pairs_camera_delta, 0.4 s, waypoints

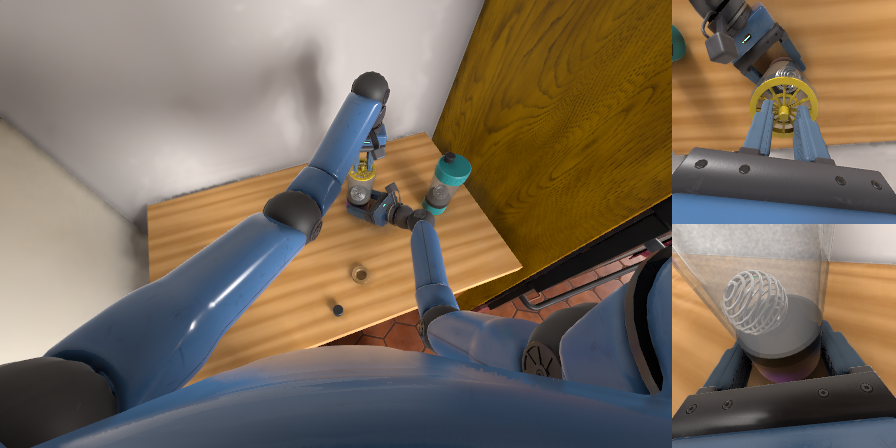R 73 -75 935, -74 -31 59, 61 -69 39, 74. L 72 -161 785, 0 50 87, -100 6 -3, 26. Base. Camera 795, 0 -50 -87

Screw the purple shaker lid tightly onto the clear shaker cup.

R: position x=-1 y=+1 z=+1 rotation rx=+0.8 ry=+0.3 rz=-0.1 grip=-9 | L: position x=-22 y=+4 z=-20 rotation rx=+1.8 ry=-2.0 rz=-4.0 grip=+24
